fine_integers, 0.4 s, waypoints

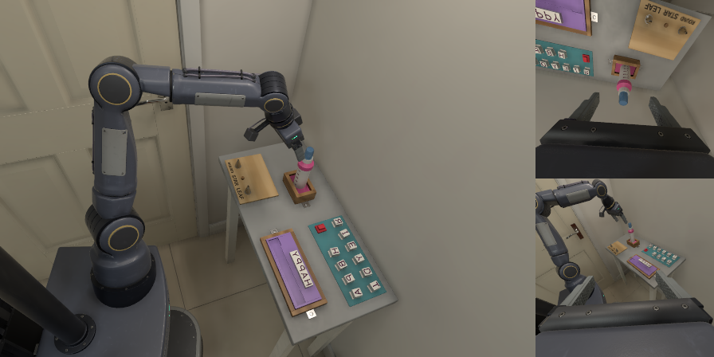R 344 -179 395, 21 86 -46, 94 -31 -14, 110. L 500 404 259, 37 17 -91, -41 91 0, 90. Base. Camera 307 -240 944, 14 60 -79, 99 -8 11
34404,-17907,39524,-18426,-12218,-9904,11000,50030,40439,25912,-5789,26708,1221,8963,0,0,0

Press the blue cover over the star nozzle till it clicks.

34373,-17936,39527,-18425,-12220,-9916,11000,49673,40274,25994,-5859,26703,1277,8963,57,-6,-12
